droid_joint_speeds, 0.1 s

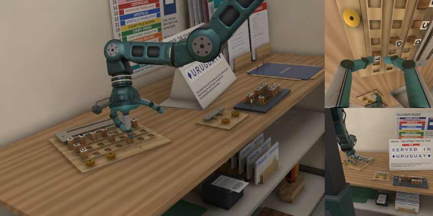R joints -16 36 57 22 -104 71, 540 137 57, 14 -23 -96, 62 -74 27, 91, tips 0 -24 152, 20 12 152, -99 57 134. Torso joints 724. Base. Camera -237 947 519, 59 -74 -34, -80 -60 -8

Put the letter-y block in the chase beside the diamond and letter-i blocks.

[0.00, 0.05, -0.26, -0.02, 0.20, -0.08, 0.39, 0.000, 0.000, 0.000, 0.000, 0.000, 0.000, 0.000, 0.000, 0.000, 0.000, 0.000, 0.000, 0.00]
